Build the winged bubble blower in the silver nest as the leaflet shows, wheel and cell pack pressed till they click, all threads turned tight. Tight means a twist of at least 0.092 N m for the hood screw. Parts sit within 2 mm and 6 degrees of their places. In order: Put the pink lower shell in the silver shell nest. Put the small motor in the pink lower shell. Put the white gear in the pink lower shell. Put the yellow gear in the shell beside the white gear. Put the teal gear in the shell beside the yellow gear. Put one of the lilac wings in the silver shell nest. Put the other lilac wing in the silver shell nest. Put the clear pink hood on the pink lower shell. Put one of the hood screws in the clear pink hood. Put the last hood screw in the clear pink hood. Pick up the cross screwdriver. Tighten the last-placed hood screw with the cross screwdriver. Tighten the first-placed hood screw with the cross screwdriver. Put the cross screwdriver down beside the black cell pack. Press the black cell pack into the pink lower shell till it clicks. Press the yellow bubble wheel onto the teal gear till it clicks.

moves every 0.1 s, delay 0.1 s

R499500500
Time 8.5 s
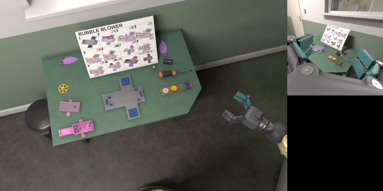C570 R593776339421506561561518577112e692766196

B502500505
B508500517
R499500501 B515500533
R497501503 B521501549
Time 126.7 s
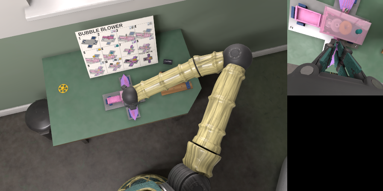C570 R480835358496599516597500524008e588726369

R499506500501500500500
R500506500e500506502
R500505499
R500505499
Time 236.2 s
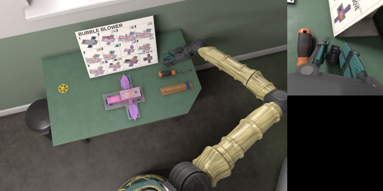C570 R531840429433574506511502599038e639762334

R499499499501500500476
hold
hold
hold
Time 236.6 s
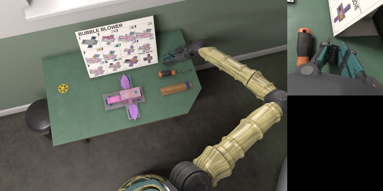C570 R531840430433573507511501599025e640762333

hold
hold
hold
hold
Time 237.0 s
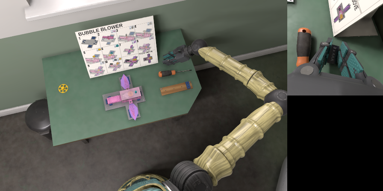C570 R531840430433574507511501599025e640762333

hold
hold
R500500499
hold
hold
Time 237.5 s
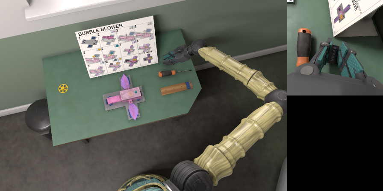C570 R531840430433574507511501599025e640762333

hold
R500487499
R500473499
R499465498
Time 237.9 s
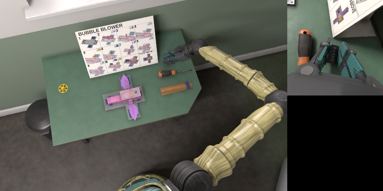C570 R532834430433574507511501599025e641763332

R495464496499499500500
R484467487499498500500
R470472477500496500500
R458480468500494500500
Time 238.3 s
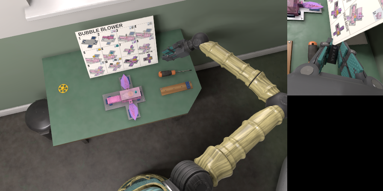C570 R525820425433574505509501600025e642764331

R451488462500493500500
R448493459500493500500
R448496458500493500500
R448497458499493501500
